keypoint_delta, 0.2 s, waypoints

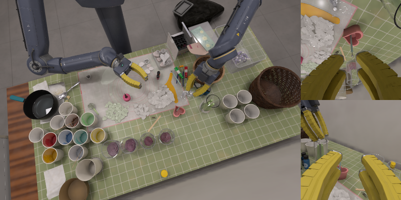R -55 708 304, 80 1 -60, -60 0 -80, 31. L 190 736 265, -30 89 -34, 74 0 -67, 19. Camera 931, -3 96 29, 100 3 0

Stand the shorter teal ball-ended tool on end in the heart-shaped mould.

R482496496525500532476500467 L500500500530501473470500527
